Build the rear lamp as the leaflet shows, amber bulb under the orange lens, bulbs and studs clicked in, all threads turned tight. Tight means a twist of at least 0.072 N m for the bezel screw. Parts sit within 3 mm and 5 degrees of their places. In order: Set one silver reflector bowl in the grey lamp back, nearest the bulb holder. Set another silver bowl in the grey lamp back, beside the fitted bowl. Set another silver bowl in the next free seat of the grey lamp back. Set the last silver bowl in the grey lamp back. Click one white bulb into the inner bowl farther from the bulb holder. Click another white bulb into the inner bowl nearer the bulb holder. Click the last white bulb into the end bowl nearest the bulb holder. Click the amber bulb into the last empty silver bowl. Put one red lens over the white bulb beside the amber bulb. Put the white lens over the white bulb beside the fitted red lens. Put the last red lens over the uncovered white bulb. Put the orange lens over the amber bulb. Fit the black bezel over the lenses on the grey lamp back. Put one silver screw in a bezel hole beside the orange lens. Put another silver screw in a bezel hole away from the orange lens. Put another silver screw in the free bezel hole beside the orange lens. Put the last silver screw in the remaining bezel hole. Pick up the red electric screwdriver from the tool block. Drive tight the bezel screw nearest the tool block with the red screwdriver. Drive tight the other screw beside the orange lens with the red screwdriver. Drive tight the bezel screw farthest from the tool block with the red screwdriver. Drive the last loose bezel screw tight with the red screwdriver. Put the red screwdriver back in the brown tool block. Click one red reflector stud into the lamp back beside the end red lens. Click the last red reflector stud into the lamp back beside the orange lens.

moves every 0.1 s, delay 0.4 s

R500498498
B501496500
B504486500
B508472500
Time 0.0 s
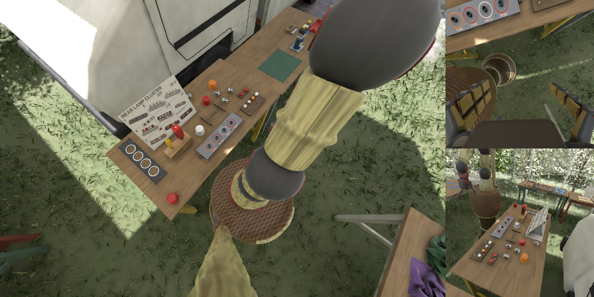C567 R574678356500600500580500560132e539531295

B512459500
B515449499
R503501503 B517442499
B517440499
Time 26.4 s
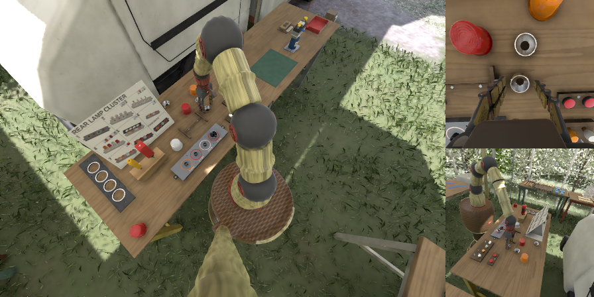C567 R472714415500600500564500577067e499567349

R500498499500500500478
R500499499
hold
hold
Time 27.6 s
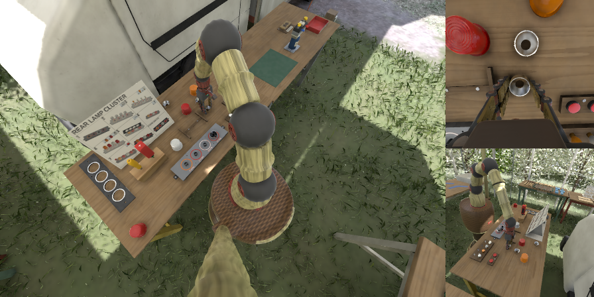C567 R472717415500600500564500577047e498569350

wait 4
R501486498
R501473495
R500463484
R500464469
R499471455
R499481447
R499491443
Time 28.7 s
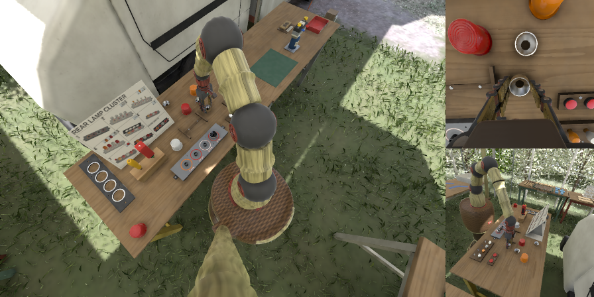C567 R472713414500600500564500577047e499565348

R499496443
R500499442
R500499442
R500499441
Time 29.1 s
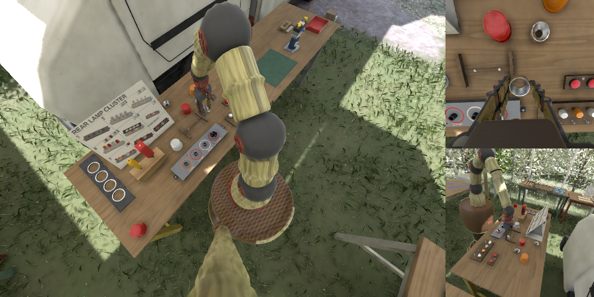C567 R472701398500600500564500577047e501553334

R500500443
R500503447
R500506455
R501509470
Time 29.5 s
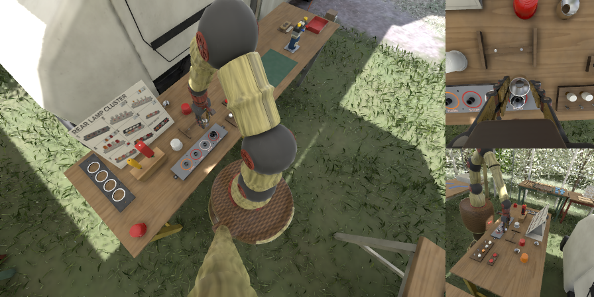C567 R472700375500600501564500577047e502546321

R501510484
R501508494
R501505498
R501502500
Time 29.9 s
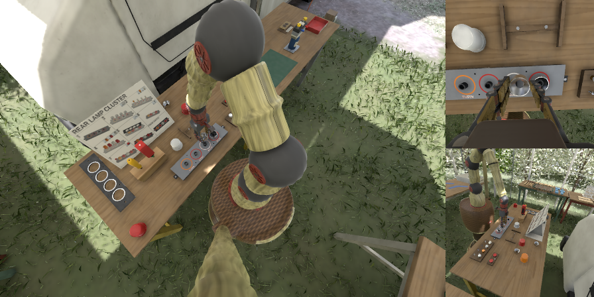C567 R471702353500600501564499577047e502542311

hold
hold
hold
hold
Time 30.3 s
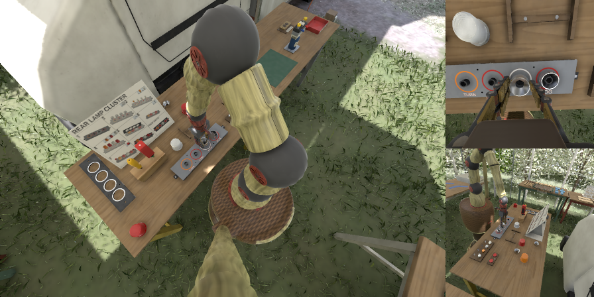C567 R471706349500600500564500577047e500543311

hold
R502499501
hold
hold
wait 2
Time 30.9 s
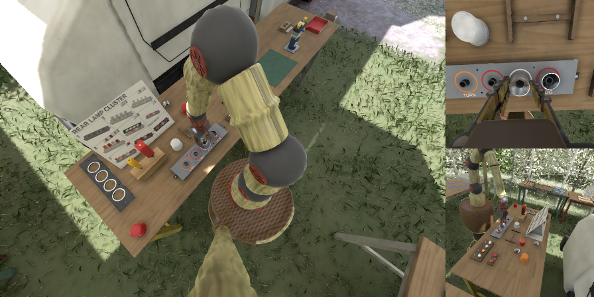C567 R471706349500600500564500577047e500544311

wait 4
R502504500
R502510500501500500500
R502513499
R501511499
R501509499
R501506500
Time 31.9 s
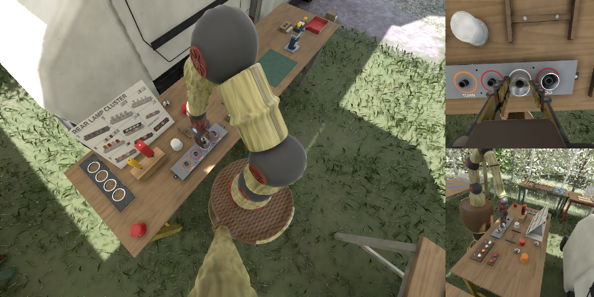C567 R471707349500600500564500577047e500544312

R501502500
hold
hold
R501500500500500500513
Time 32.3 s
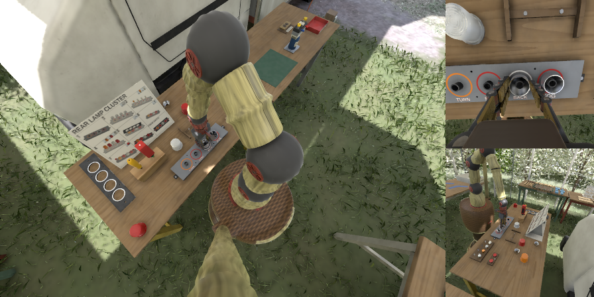C567 R471712349500600500564500577047e497547315

hold
hold
hold
hold
hold
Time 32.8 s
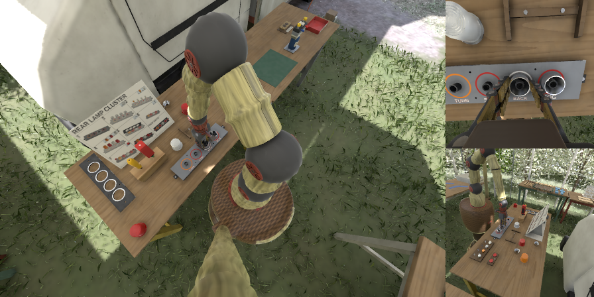C567 R471713349500600501564499577047e497548316

hold
hold
hold
hold
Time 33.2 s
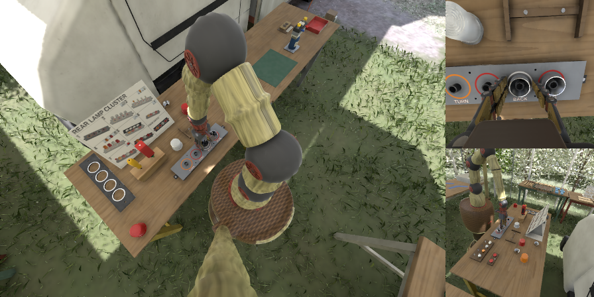C567 R471713349500600500564499577060e497548316

R502487500
R501477502
R499473512
R498478523499500500507
R495483540
R493489550
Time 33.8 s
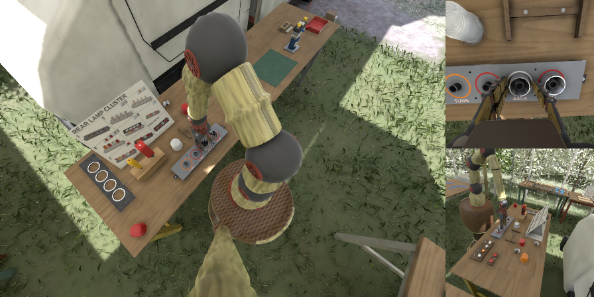C567 R472712349500600500564499577060e498547315

R492494555
R493497555501500500500
R494498554
R493498554
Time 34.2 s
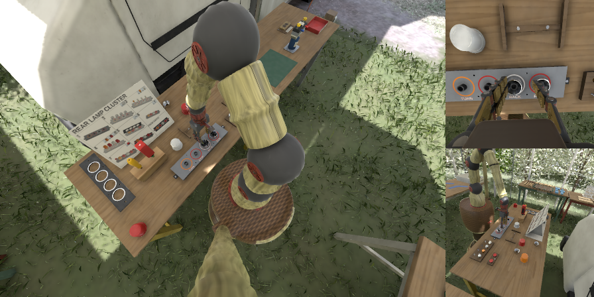C567 R470703359500600500564500577060e500544315

R492498555
R492499555
R492499555
R493499554
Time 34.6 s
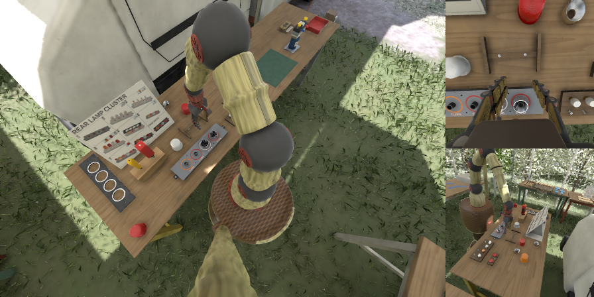C567 R467702381500600499564500577065e499549326

R493499554
R492500553
R493502549
R494505541
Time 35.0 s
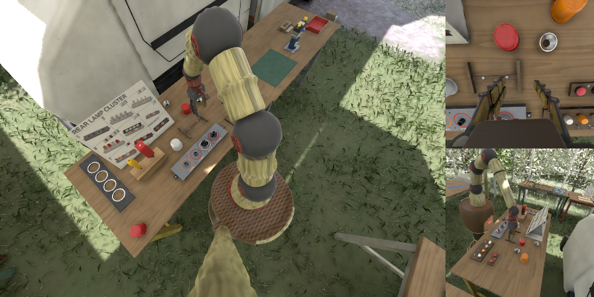C567 R463702404500600499564500577067e496557339

R496508527
R498509513
R500507503
R500504499
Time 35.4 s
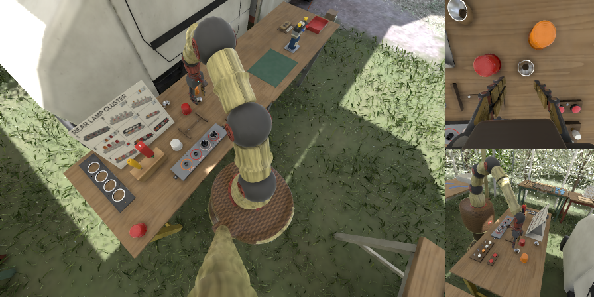C567 R460702426500600499564500577067e494568351

hold
hold
hold
hold
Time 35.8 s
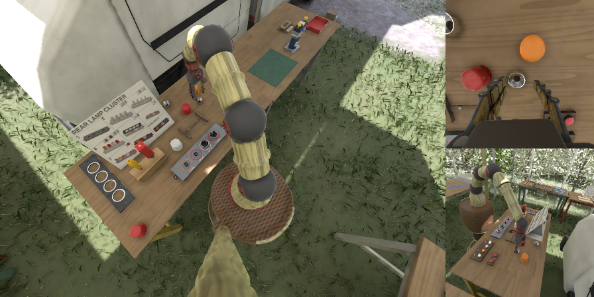C567 R459706434500600500564500577067e493575355

hold
R500498498
hold
R500498498
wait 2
R498506496
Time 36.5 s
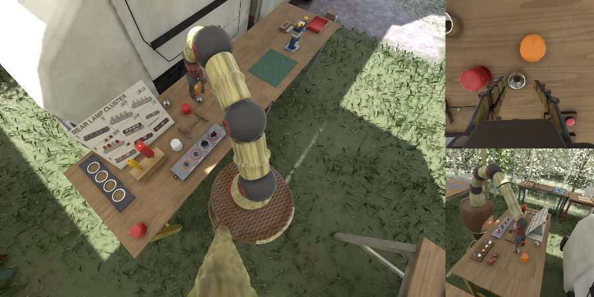C567 R458707434500600500564500577067e493575356

R496514494
R497519494
R499517497
R500514498
R500509498
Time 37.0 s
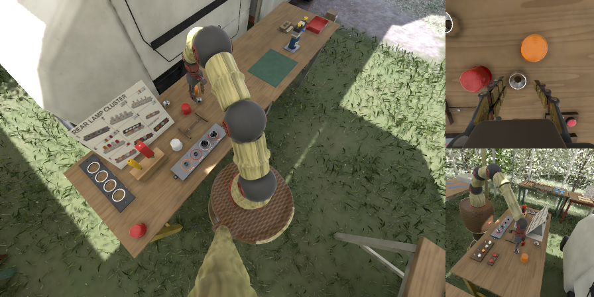C567 R458709433500600500564500577067e492575356

R500503499
hold
hold
R501498499500500500477
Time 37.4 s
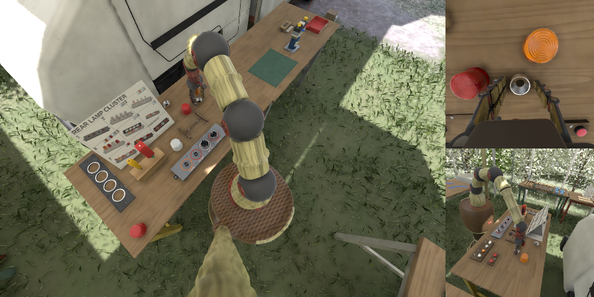C567 R457717432500600500564500577068e491580357

hold
hold
hold
hold
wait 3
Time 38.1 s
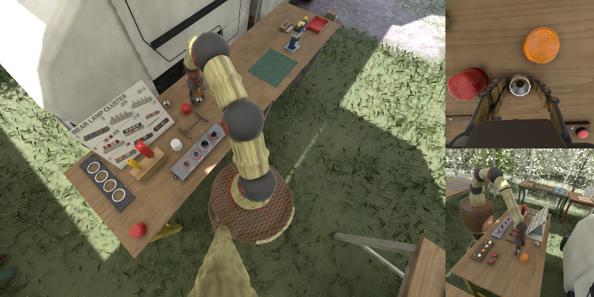C567 R457717432500600500564500577067e491580358

hold
hold
R500486498
R500474495
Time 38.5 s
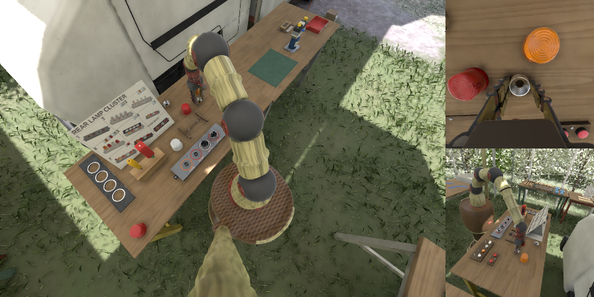C567 R457717432500600500564500577047e491580358

R500463484
R501464470
R501471457
R501481448
R501490444
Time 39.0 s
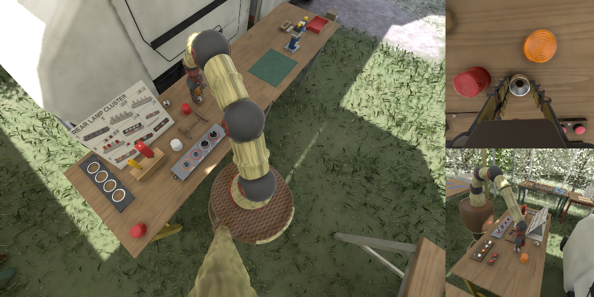C567 R457713432500600500564500577047e492577356

R501495444
R502498443
R501498443
R502498443
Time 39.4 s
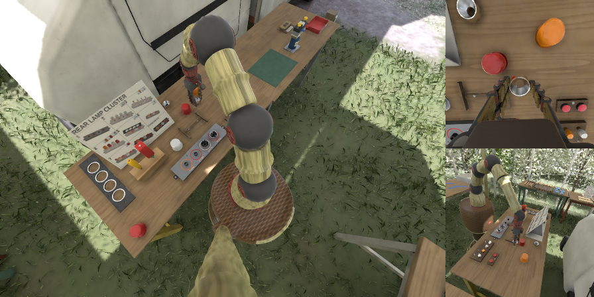C567 R458701416500600501564499577047e493563344

R502499443
R502499444
R502499444
R502498444
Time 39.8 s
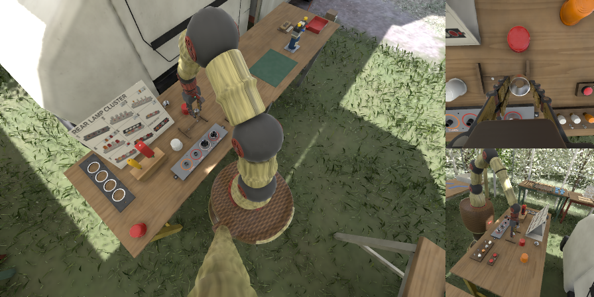C567 R458700393500600501564499577047e494553331

R502499443
R502499444
R502501445
R502503450
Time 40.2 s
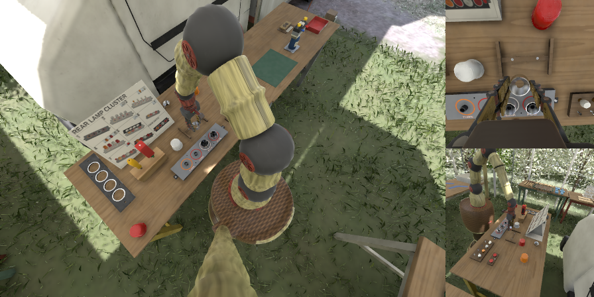C567 R458700370500600501564499577047e496547319

R502505458
R502508472
R501510485
R500508495
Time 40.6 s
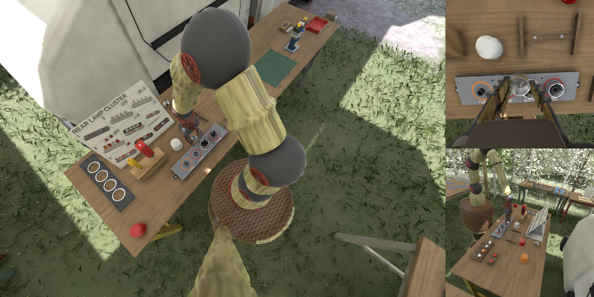C567 R458701347500600501564499577047e497542307

R501505499
hold
hold
hold
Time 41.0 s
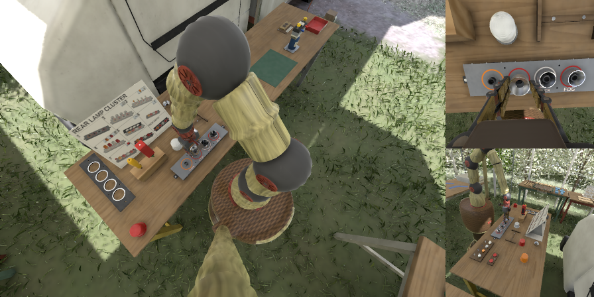C567 R459704334500600501564499577047e496542303

hold
hold
R501499501
hold
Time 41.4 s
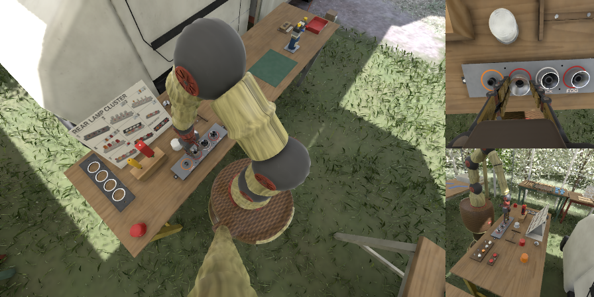C567 R459706334500600500564500577047e495543303

hold
hold
hold
hold
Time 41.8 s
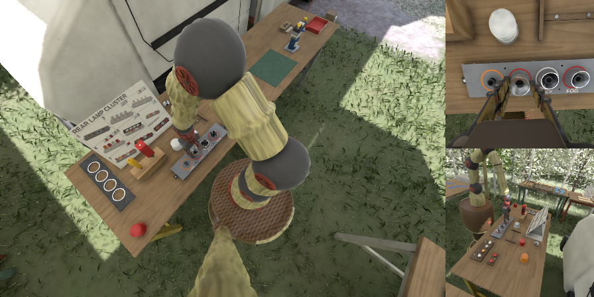C567 R459706334500600500564500577047e495543303

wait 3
R502505500
R502511500
R501513499
R501511500
R502509499
R502506500
R501502500
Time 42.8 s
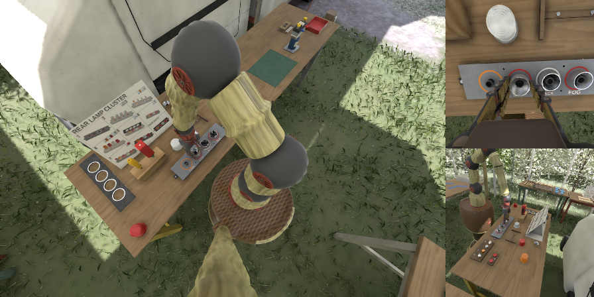C567 R459709334500600500564500577047e493545305

hold
hold
R501500500500500500513
hold
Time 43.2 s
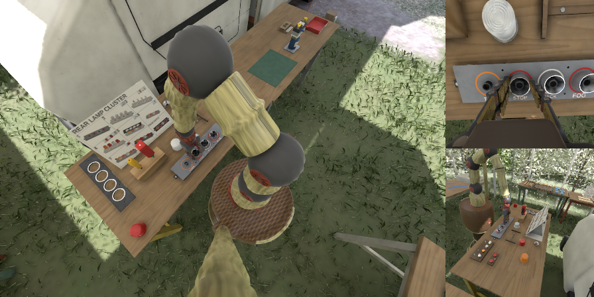C567 R459713334500600500564500577047e490547307

hold
hold
hold
hold
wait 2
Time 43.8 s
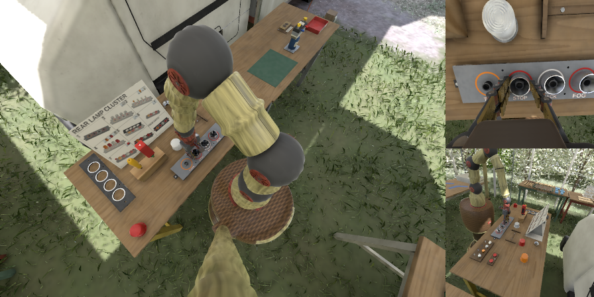C567 R459713334500600500564500577049e490548307

hold
R501488500
R500478501
R498473510
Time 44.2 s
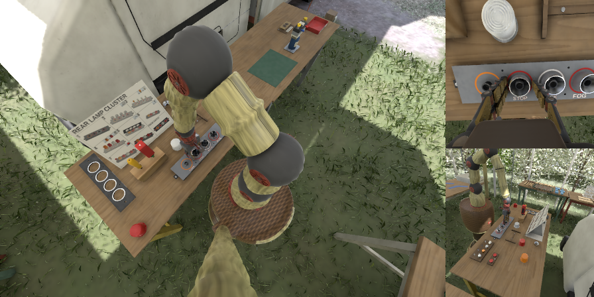C567 R459713334500600500564500577060e490548307

R497478521500500500508
R492483537
R489489547
R488494552
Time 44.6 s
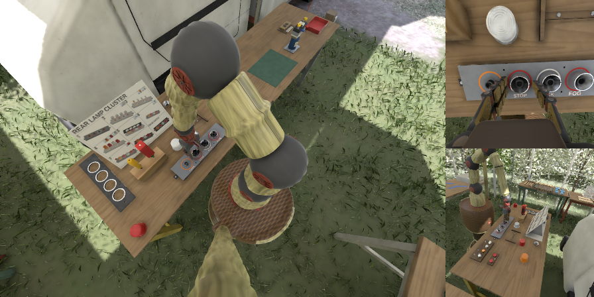C567 R459708334500600500564500577060e493545305

R489497553
R489497552
R489497552
R488498552
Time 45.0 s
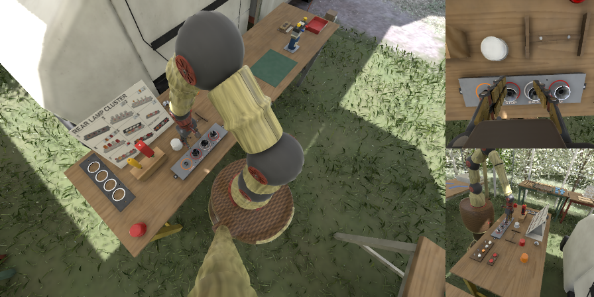C567 R454702350500600500564500577068e494544309

R487499552
R485499551
R483499551
R479498549
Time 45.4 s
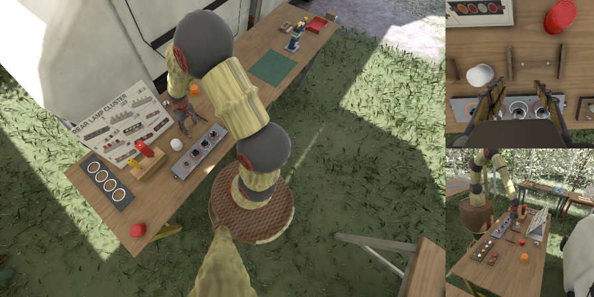C567 R449701372500600499564500577068e491549320

R476498548
R472498545
R468499541
R462499536
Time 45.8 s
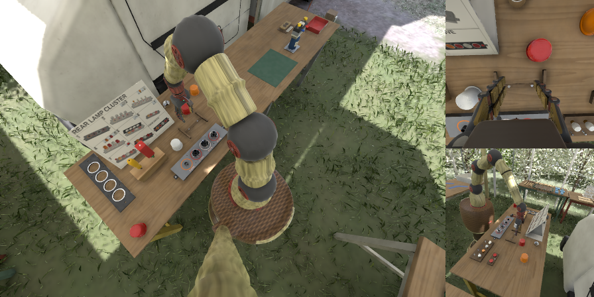C567 R442702394500600499564500577068e487557332

R458499531
R454498526
R453500521
R456502516
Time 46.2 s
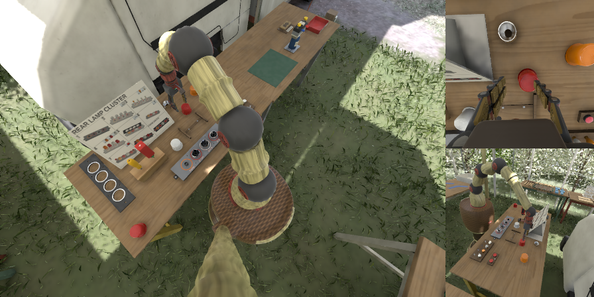C567 R430702412501600499564500577068e480568342

R464506513
R478508508
R491510503
R499507501
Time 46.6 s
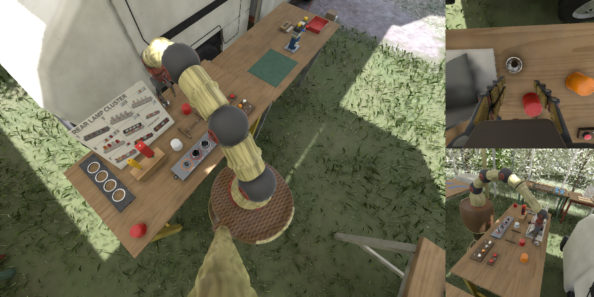C567 R410702422501600500564500577068e470582348

R501503500
R502501500
hold
R501499499
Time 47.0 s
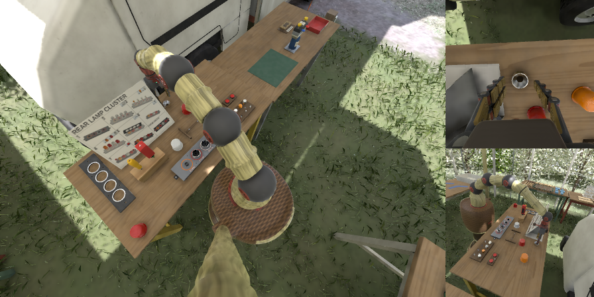C567 R402706425501600500564500577068e465592351

hold
hold
hold
R503498499
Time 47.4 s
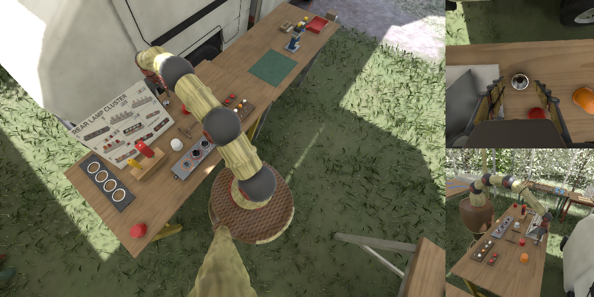C567 R402707426500600500564500577068e464593352

hold
hold
hold
R504506499
R506514498
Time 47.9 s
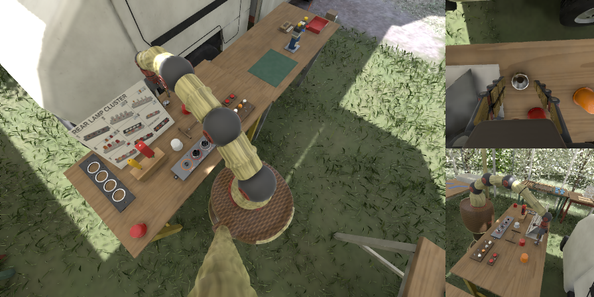C567 R402707425500600500564500577068e464593351

R506519498
R503516499
R502513499
R501508500
R501503500
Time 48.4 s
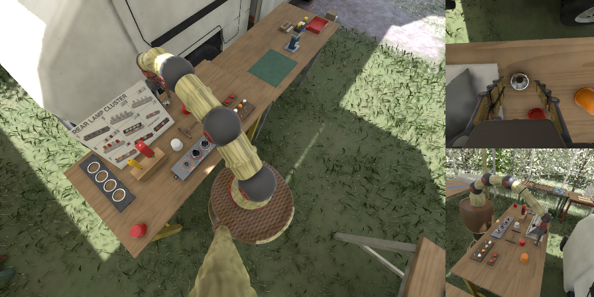C567 R403710425500600500564500577068e464594352

hold
hold
R502498499500500500477
hold
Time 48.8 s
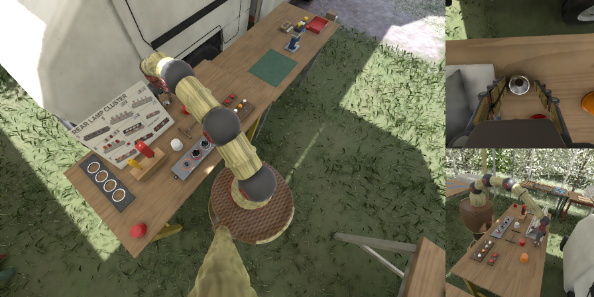C567 R403717425500600500564500577068e464598353

hold
hold
hold
hold
hold
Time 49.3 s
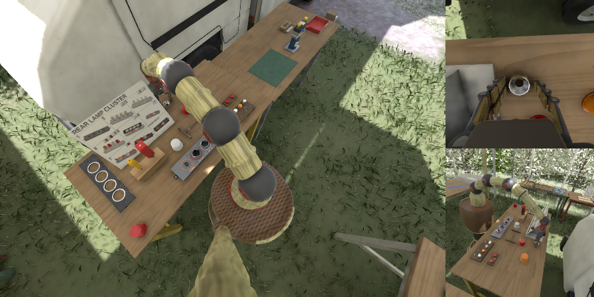C567 R403717425500600500564500577067e463598353

hold
hold
R501498500500500501497
hold
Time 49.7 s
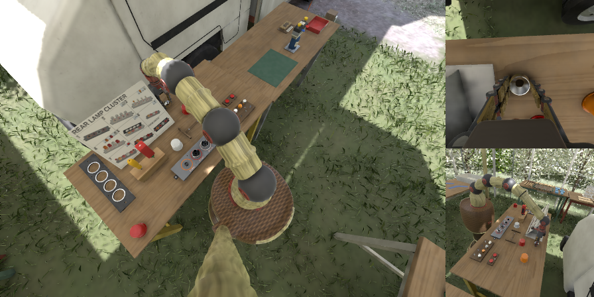C567 R403717425500600500564500577048e463598353

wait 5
R502486499
R504473497
R512461493
R524461486
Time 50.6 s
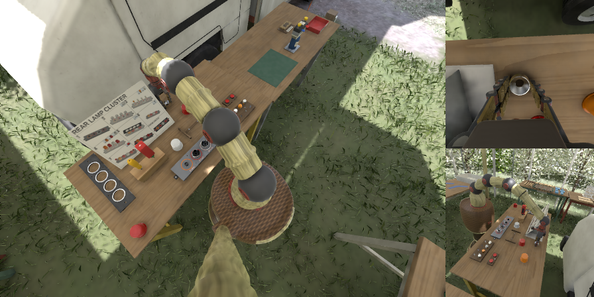C567 R403717425500600500564500577047e464598353

R535469479
R543482472
R546492467
R544496464
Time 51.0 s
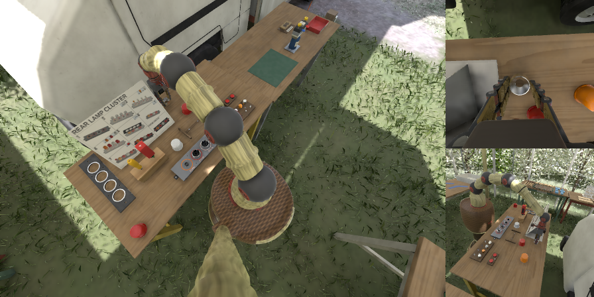C567 R407707423499600500564500577047e466590350

R540499459
R535499454
R529498450
R524498448
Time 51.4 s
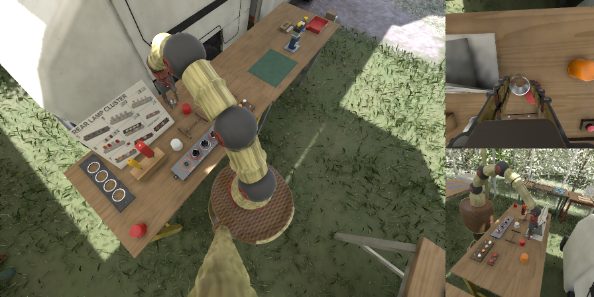C567 R423700412499600501564500577047e475572343

R519499446
R515499445
R511498444
R509498444
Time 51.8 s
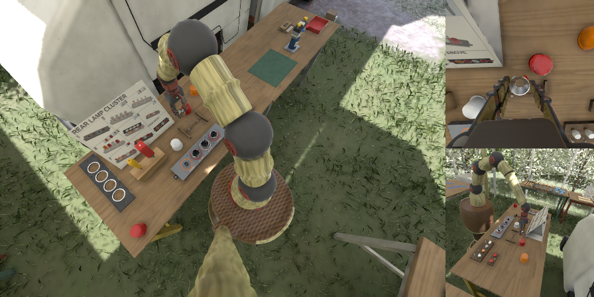C567 R436700392499600501564500577047e483559333

R508498444
R507498444
R506498444
R506499443
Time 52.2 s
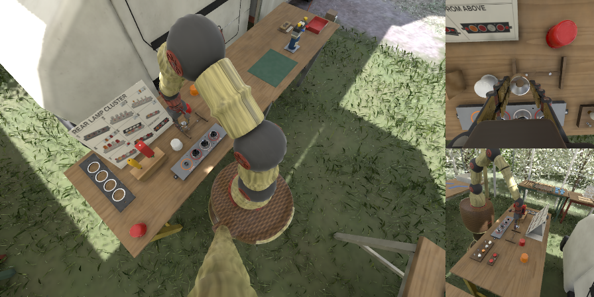C567 R442700370499600501564500577047e487551321

R506500444
R506501445
R506503449
R505505456
